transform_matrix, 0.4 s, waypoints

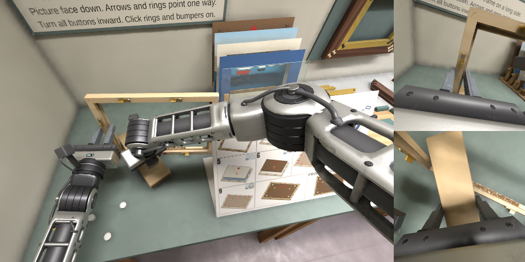R 395 190 38, 25 22 -94, 70 -72 2, 71. L 438 303 132, 99 11 1, 11 -99 0, 21. Base. Head 5 50. Camera 116 6 533, 64 6 -77, 9 -100 0
right matrix: 0.673 0.695 0.253 0.395 0.660 -0.719 0.220 0.190 0.335 0.019 -0.942 0.038; gripper: 0.071
left matrix: -0.012 0.110 0.994 0.438 0.002 -0.994 0.110 0.303 1.000 0.003 0.012 0.132; gripper: 0.021
base: 0.000 0.000 0.000
head: 0.087 0.871

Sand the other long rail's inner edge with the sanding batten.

right matrix: 0.860 0.406 0.308 0.391 0.386 -0.914 0.127 0.167 0.333 0.010 -0.943 0.037; gripper: 0.061
left matrix: -0.004 0.113 0.994 0.438 0.004 -0.994 0.113 0.304 1.000 0.005 0.004 0.130; gripper: 0.000
